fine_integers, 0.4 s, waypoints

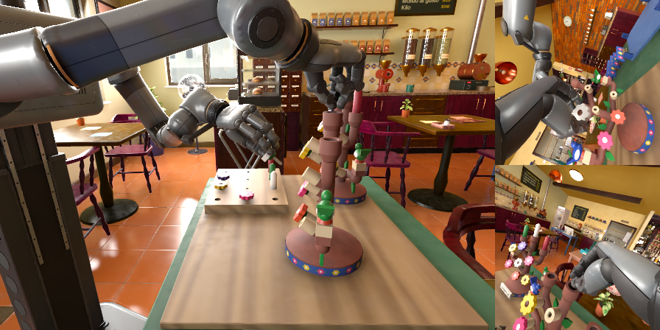R 755 99 324, 9 55 -83, 65 60 46, 0, tips 15 40 123, 24 50 125, 6 50 124, -13 42 61. L 622 113 218, 75 13 -65, -57 63 -53, 30, tips 16 -22 124, 26 -71 125, 6 -67 124, -14 -43 56. Base. Camera 824 -409 369, -41 86 -31, 91 42 -2
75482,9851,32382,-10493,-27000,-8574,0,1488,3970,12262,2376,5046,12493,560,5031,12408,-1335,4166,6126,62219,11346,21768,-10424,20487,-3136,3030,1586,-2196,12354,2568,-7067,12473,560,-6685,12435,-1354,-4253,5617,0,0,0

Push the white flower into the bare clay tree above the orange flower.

75471,9903,32373,-10489,-26997,-8579,0,1534,4018,12172,2371,4884,12473,560,4896,12338,-1340,4162,6048,66430,8625,19721,-9250,19027,-3697,1539,2013,-5505,11245,2469,-5378,11981,560,-5103,11748,-1343,-4257,5609,-21,0,6
